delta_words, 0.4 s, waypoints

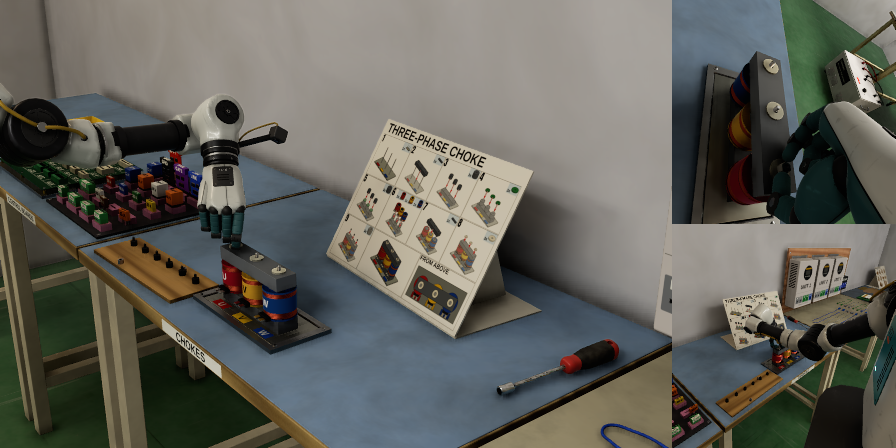R -177 561 1380, -1 100 0, 15 0 -99, 4, tips 17 34 107, 18 61 108, 6 44 68, -10 41 60, -21 40 55. Base. Camera 663, 0 35 94, 100 1 0

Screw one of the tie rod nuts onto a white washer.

R right 2 near 2 ccw 42 close 1t500500500i500500500m500500505r500500505l500500503 B500500500
